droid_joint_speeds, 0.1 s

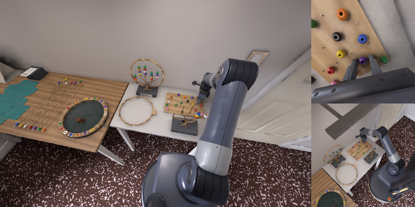R joints 6 58 69 0 54 99, 599 -56 26, -1 0 -100, 97 -26 -1, 32. Torso joints 498. Base. Camera 14 168 714, 58 12 -81, 20 -98 0

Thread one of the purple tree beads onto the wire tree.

[0.00, 0.00, -0.01, 0.00, 0.02, 0.00, 0.92, 0.000, 0.000, 0.000, 0.00]
